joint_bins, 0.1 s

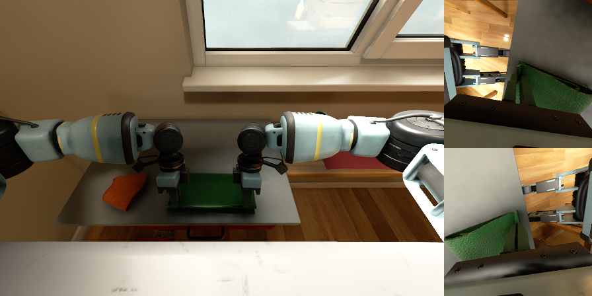R joints 105 25 -101 104 108 -83 -12, 337 -75 178, -50 1 -87, -87 3 50, 2. L joints 107 35 -103 109 107 -85 -20, 339 142 177, -51 1 -86, 86 -1 -51, 9. Torso joints 428. Base. Head 0 52. Camera 177 0 653, 62 0 -79, 0 -100 0

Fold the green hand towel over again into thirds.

128 128 128 128 128 128 128 80 128 128 128 128 128 128 128 78 128 128 128 128 128 128
